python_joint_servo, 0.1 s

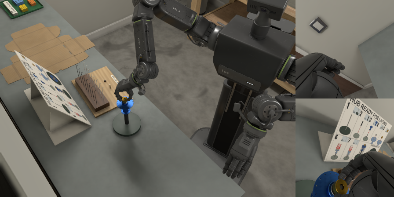R joints -34 134 16 122 73 -69 127, 462 -363 199, 0 0 -100, 45 -89 0, 21, tips 11 22 104, 20 56 105, 5 56 105, -8 36 47, -18 35 42. L joints 129 43 -114 107 85 -68 64, 546 160 346, 0 0 -100, -100 0 0, 81, tips 13 10 103, 18 -89 104, 3 -90 105, -11 -90 102, -24 -88 86. Torso joints 784. Base. Camera 1061 202 1155, -52 -39 -76, -60 80 0
right.servo_j([-0.600, 2.333, 0.282, 2.127, 1.276, -1.208, 2.219])
right.gripper.move(0.021)
right.move_thumb(0.011, 0.022, 0.104)
right.move_index(0.020, 0.056, 0.105)
right.move_middle(0.005, 0.056, 0.105)
right.move_ring(-0.008, 0.036, 0.047)
right.move_little(-0.018, 0.035, 0.042)
left.servo_j([2.248, 0.757, -1.983, 1.865, 1.475, -1.192, 1.122])
left.gripper.move(0.081)
left.move_thumb(0.013, 0.010, 0.103)
left.move_index(0.018, -0.089, 0.104)
left.move_middle(0.003, -0.090, 0.105)
left.move_ring(-0.011, -0.090, 0.102)
left.move_little(-0.024, -0.088, 0.086)
torso.move(0.784)
base.move(0.000, 0.000, 0.000)

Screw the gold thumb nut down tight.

right.servo_j([-0.448, 2.190, 0.145, 2.207, 1.066, -0.999, 1.854])
right.gripper.move(0.026)
right.move_thumb(0.012, 0.020, 0.104)
right.move_index(0.020, 0.060, 0.105)
right.move_middle(0.005, 0.059, 0.105)
right.move_ring(-0.008, 0.035, 0.047)
right.move_little(-0.018, 0.034, 0.043)
left.servo_j([2.250, 0.758, -1.983, 1.867, 1.475, -1.193, 1.123])
base.move(0.000, 0.000, 0.001)
